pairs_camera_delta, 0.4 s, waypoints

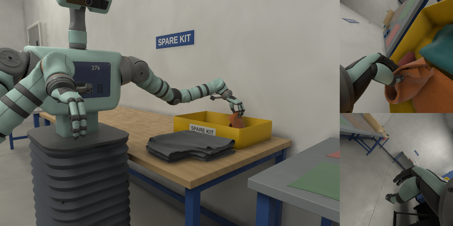R -198 44 533, 17 98 -10, 51 -18 -84, 37, tips 13 14 104, 17 64 105, 3 64 105. L 374 13 1355, 25 96 16, -65 4 76, 4, tips 14 -31 104, 18 -48 105, 3 -46 104. Base. Camera 349, 0 -99 -16

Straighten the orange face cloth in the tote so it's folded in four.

R: position x=+0 y=+0 z=+0 grip=+1 thumb thumb_x=+0 thumb_y=+0 thumb_z=+0 index index_x=+0 index_y=+0 index_z=+0 middle middle_x=+0 middle_y=+1 middle_z=+0 | L: position x=+4 y=-10 z=-6 rotation rx=+0.9 ry=-0.7 rz=+1.0 grip=-4 thumb thumb_x=+1 thumb_y=-13 thumb_z=-4 index index_x=-1 index_y=+9 index_z=-4 middle middle_x=+0 middle_y=+4 middle_z=-2 | base forward=+0 left=+0 turn_left=+0.0
